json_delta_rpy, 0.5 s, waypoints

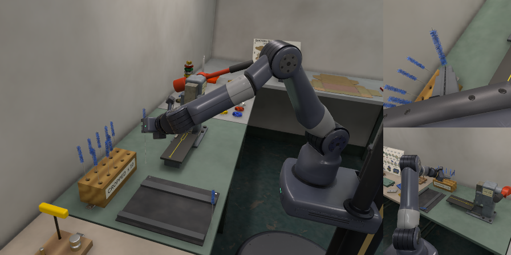R 689 141 186, 72 -48 -50, -65 -72 -24, 1. Base. Camera 330 963 660, 20 -87 -46, -96 -26 6

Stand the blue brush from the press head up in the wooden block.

{"arm": {"position": {"x": 37.6, "y": 69.1, "z": 23.1}, "rotation": {"roll": -21.9, "pitch": -10.8, "yaw": 17.8}, "grip": 0.00}, "base": {"forward": 0.0, "left": 0.1, "turn_left": 0.0}}
